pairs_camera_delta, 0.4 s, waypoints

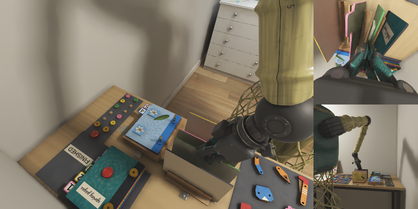R 138 136 461, -32 51 80, -53 61 -60, 2. Base. Camera 1375, 3 -69 -72

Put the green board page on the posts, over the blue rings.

position x=-7 y=-119 z=-105 rotation rx=+1.3 ry=+5.4 rz=-0.6 grip=-2 | base forward=+0 left=+0 turn_left=+0.0
